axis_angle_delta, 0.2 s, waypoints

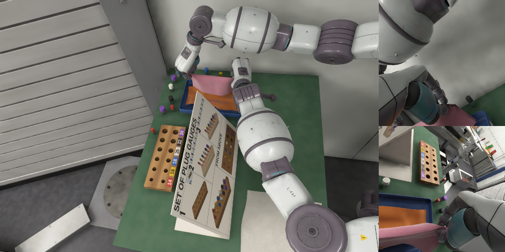R 936 -302 142, 11 -33 -94, 54 81 -22, 0, tips 22 51 151, 30 69 154, 6 65 153. L 738 -322 140, 31 -46 -83, -23 81 -54, 0, tips 22 -50 152, 30 -68 154, 6 -65 153. Base. Camera 596 404 945, 27 -47 -84, -94 -30 -14

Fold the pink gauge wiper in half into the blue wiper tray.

right position: -0.1 0.9 -1.1; rotation: 0.00 -0.03 1.00 0.8; thumb: 0.1 1.3 -0.5; index: 0.0 -1.1 -0.4; middle: 0.0 -0.1 0.0
left position: -0.2 1.1 -1.2; rotation: 0.85 -0.52 0.05 0.5; thumb: 0.1 -1.3 -0.5; index: -0.1 1.0 -0.4; middle: 0.0 0.2 -0.1
base: 0.0 0.0 0.0
